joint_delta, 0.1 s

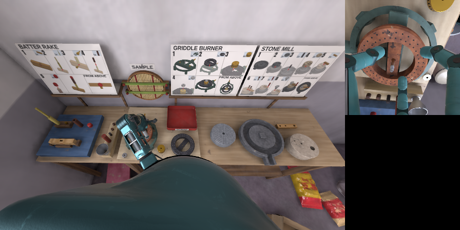R joints -51 17 92 -33 -85 -126, 398 294 948, 0 0 -100, -99 13 0, 67, tips 0 -42 153, 36 21 152, -36 21 152. Torso joints 812. Base. Camera 99 20 1694, 53 14 -84, 26 -97 0

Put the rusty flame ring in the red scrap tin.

R482558426479482555501t500500500i500500500m501500500 B500500500
